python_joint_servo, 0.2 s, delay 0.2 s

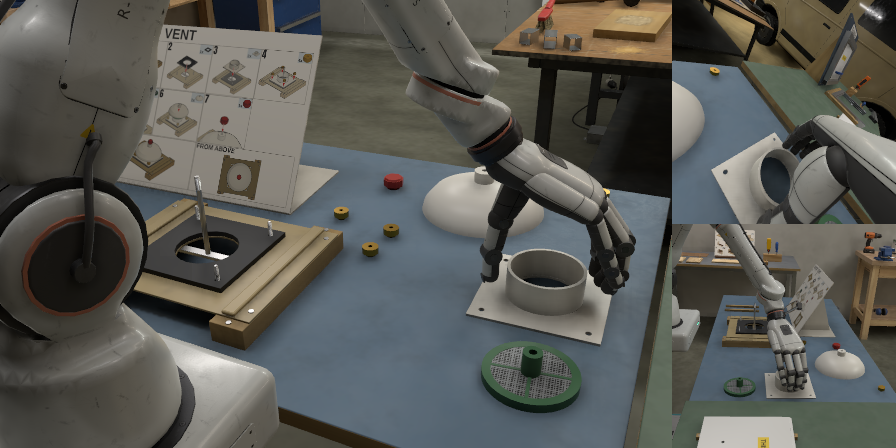R joints 21 23 119 -77 31 97, 564 -276 43, 0 0 -100, 42 -91 0, 118, tips 21 -3 177, 30 136 178, 6 136 178, -18 137 173, -39 137 151. Torso joints 522. Base. Camera -228 -405 526, 77 43 -47, 46 -89 -4
arm.servo_j([0.367, 0.398, 2.074, -1.343, 0.537, 1.689])
arm.gripper.move(0.118)
arm.move_thumb(0.021, -0.003, 0.177)
arm.move_index(0.030, 0.136, 0.178)
arm.move_middle(0.006, 0.136, 0.178)
arm.move_ring(-0.018, 0.137, 0.173)
arm.move_little(-0.039, 0.137, 0.151)
torso.move(0.522)
base.move(0.000, 0.000, 0.000)

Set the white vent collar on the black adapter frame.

arm.servo_j([0.367, 0.398, 2.075, -1.345, 0.537, 1.691])
arm.gripper.move(0.091)
arm.move_thumb(0.021, 0.010, 0.177)
arm.move_index(0.030, 0.120, 0.178)
arm.move_middle(0.006, 0.120, 0.178)
arm.move_ring(-0.018, 0.121, 0.173)
arm.move_little(-0.039, 0.123, 0.155)
